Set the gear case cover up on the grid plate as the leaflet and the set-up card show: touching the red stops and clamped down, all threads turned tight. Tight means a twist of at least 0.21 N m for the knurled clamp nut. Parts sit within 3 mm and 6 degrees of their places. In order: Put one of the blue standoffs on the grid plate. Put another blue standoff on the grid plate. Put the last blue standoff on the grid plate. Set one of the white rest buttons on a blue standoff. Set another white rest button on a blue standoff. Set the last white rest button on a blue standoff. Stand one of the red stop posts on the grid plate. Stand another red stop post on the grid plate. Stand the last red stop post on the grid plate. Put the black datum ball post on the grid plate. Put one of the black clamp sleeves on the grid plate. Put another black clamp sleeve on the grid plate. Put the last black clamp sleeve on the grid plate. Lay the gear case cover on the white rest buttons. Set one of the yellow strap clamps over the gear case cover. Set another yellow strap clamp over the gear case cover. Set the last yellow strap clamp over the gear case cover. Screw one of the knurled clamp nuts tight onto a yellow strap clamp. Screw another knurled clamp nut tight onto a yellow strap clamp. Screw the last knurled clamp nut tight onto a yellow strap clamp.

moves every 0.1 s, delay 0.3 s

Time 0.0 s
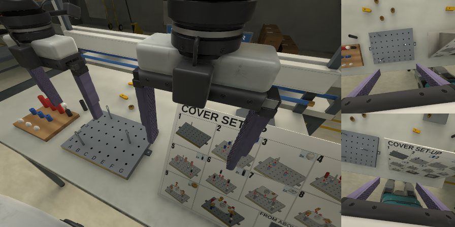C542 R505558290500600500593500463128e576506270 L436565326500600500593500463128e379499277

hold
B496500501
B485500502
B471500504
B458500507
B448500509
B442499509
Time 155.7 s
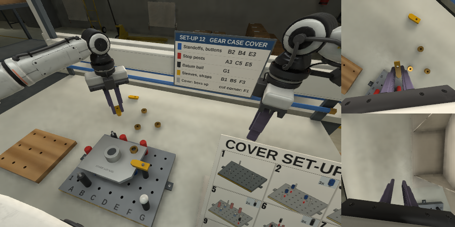C542 R558588323500600500449500414027e600520261 L444602364500600502592499538019e392545310

L501493463499527500500
L501501474499519500500
L501511486499511500500
L501516495
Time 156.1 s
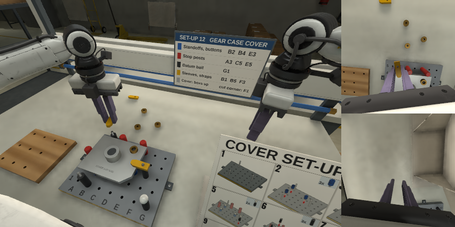C542 R558588323500600500449500414027e600520261 L444595342500600501598500482019e381543300

L500512499
hold
hold
hold
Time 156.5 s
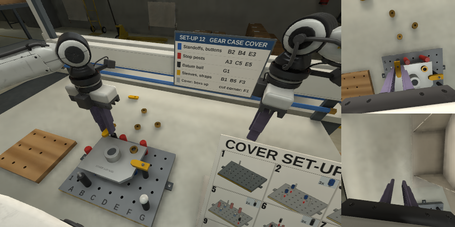C542 R558588323500600500449500414027e600520261 L444600337500600500595500469019e380544299

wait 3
L500501500
L501502500
L501504500
L500504500
L500505500
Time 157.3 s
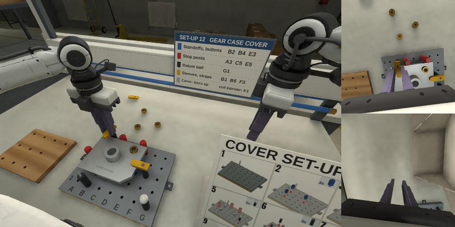C542 R558588323500600500449500414027e600520261 L444601337500600500595500469019e380544299

L500505500
L500505500
L500504500
L500504500
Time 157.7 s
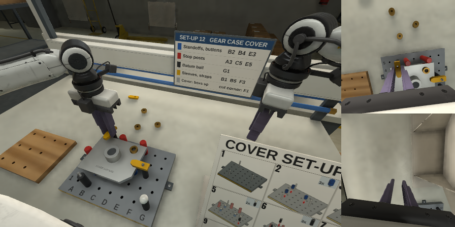C542 R558588323500600500449500414027e600520261 L444603337500600500595500469019e380544299

L500505500
L500505500
L500505500
L500504500500500500510
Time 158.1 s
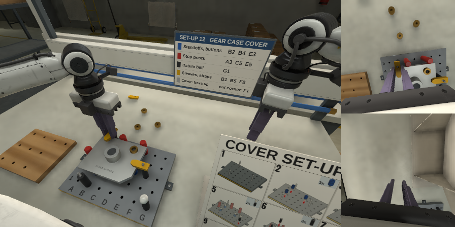C542 R558588323500600500449500414027e600520261 L444605337500600500595500469019e380545298

L500502500500500500508
hold
hold
L500500500
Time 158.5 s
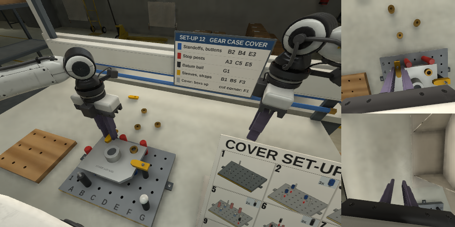C542 R558588323500600500449500414027e600520262 L444606337500600500595500469019e380545298

hold
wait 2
L500488500
L500478502500500500540
L501479512502500499540
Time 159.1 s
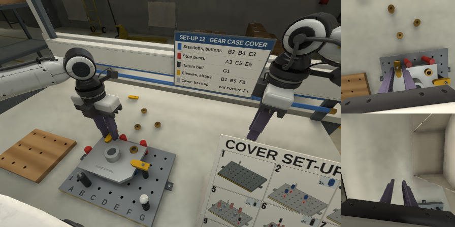C542 R558588323500600500449500414027e600520261 L444607337500600500595500469027e380545298

L501487525504500499540
L500497543506499498540e509499510
L500507557509498497540e510500511
L501512563510498497529
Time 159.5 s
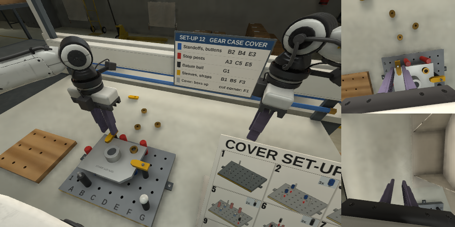C542 R558588323500600500449500414027e600520262 L444600339501600501595500469027e380544299

L501513565511498497500
L501513566512498497500
L500513566512498497500
L500512567512499497500
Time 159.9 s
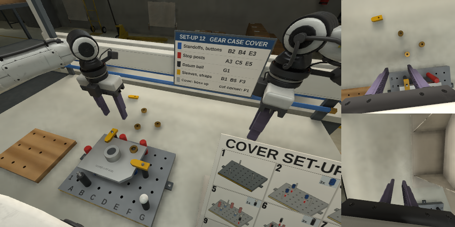C542 R558587323500600500449500414027e600520261 L445601361504599512596499471067e385544304

L500512567512499497500
L500512566512498498500
L500512565512498498500e532506516
L501513556511498498500e532505515
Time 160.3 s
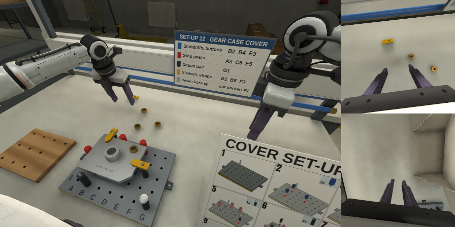C542 R558587323500600500449500414027e600520261 L445607393509595529596499473075e397549313

L500514545509498498500
L500518526506499499500
L499520510
L499514503
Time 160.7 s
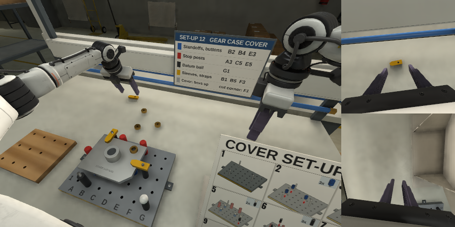C542 R558587323500600500449500414027e600520261 L445613419511590542597499476075e412552320

L500505501
hold
hold
hold
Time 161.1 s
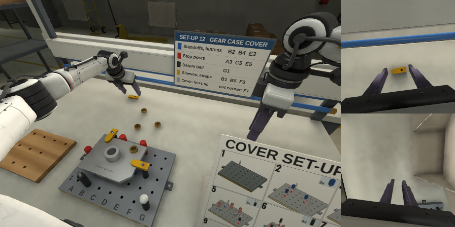C542 R558587323500600500449500414027e600520261 L445619424512588546597499476075e415555321

hold
hold
L500506500501498500500
L500512500501496500500
L500513500500496500500
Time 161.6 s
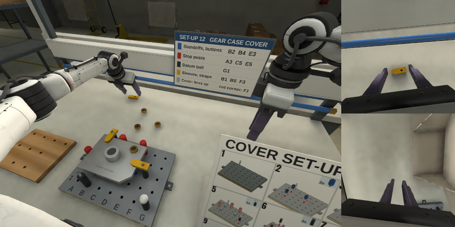C542 R558587323500600500449500414027e600520261 L445619424511588546597500477075e415555321

L501510501
L500506500
L500502500
hold
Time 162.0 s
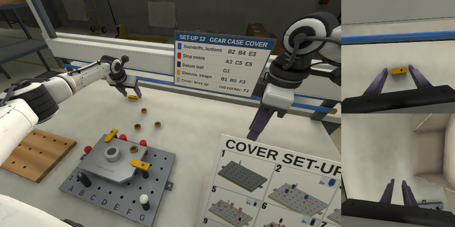C542 R558587323500600500449500414027e600520261 L445624424509588547598500481075e415556321

L500500500500500500460
L500500500500500500460
L500500500500500500460
hold
L500500500500500500460
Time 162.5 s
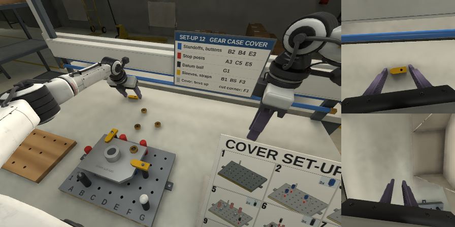C542 R558587323500600500449500414027e600520261 L445625424509588547598500481075e416557321

L500500500500500500490
L500500500500500500490
L500500500500500500490
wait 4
L500487499500501500500
L500475496500502500500
L499468482500508500500
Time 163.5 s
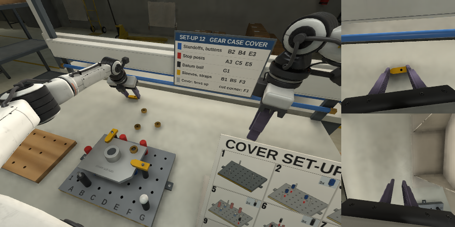C542 R558587323500600500449500414027e600520261 L445625424509588547598500481057e416557321

L498468465500515500500
L496475448499521500500e444489470
L496482438499526500500e445487465
L496486433499528499500
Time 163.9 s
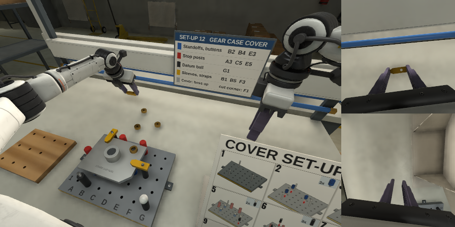C542 R558587323500600500449500414027e600520261 L445614418513587547596501473057e409554319

L496487432498528499500
L496487432498528500500
L496486432499528500500
L496486432499528500500
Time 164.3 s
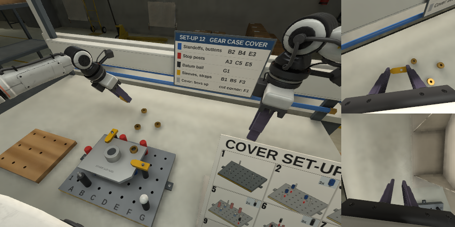C542 R558588323500600500449500414027e600520261 L443605388531587538576501435057e381548299

L495486432498528500500
L495486432498528500500
L494486432499528499500
L493486432499528499500e488486462
